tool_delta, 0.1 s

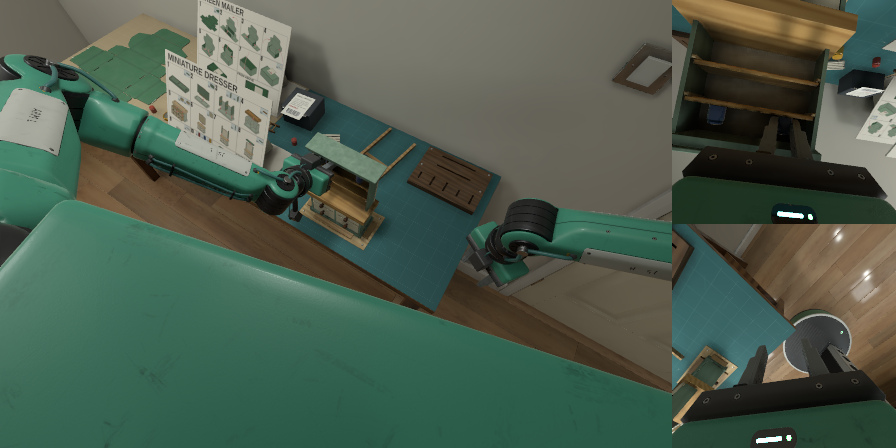R 304 642 224, 0 100 1, 37 1 -93, 50. L -19 619 505, 49 43 75, -84 0 55, 18. Base. Camera 852, 0 89 47, 100 0 0

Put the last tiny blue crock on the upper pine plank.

R500500500 L500501500500500500513 B500500500
